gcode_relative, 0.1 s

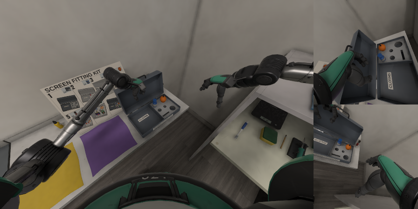R 423 -270 253, 0 0 -100, 95 30 0, 96, tips 15 -12 123, 21 106 124, 4 106 125, -13 107 122, -28 104 102. L 515 72 181, 3 -1 -100, -90 44 -3, 37, tips 15 -21 125, 24 -73 125, 7 -73 126, -10 -40 66, -21 -39 60. Base. Camera 93 -4 603, 64 -3 -77, -5 -100 0

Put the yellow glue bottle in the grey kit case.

T2 G91 G1 X-14.0 Y22.8 Z-0.6 A0.0 B0.3 C-0.8 S36.8
